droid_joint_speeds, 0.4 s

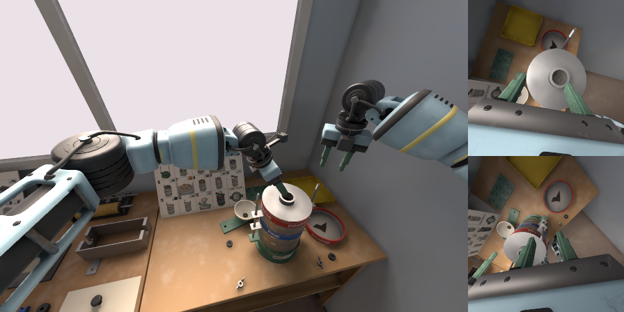R joints 98 45 -73 84 -93 106 -118, 516 -305 377, 1 0 -100, -40 -91 -1, 42. L joints 102 4 -95 76 -83 54 -5, 498 -138 318, 14 -51 -85, -97 -26 -1, 76. Torso joints 513. Base. Camera 106 0 696, 82 1 -57, 1 -100 0

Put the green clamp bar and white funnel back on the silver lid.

[0.00, 0.01, 0.00, 0.01, 0.00, 0.00, 0.00, 0.62, -0.15, 0.46, -0.07, 0.15, -0.06, -0.25, -0.13, 0.31, -0.001, 0.000, 0.000, 0.000]
